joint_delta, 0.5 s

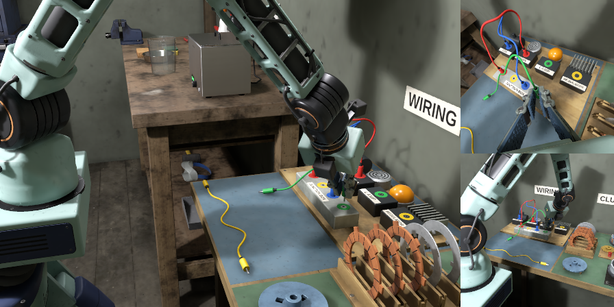R joints 39 36 25 110 46 28 -105, 589 -28 95, 43 44 -79, 71 -70 -1, 10. Torso joints 340. Base. Camera 190 -764 516, 21 90 -39, 97 -23 -1

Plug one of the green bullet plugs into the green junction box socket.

R510521509503507482478490
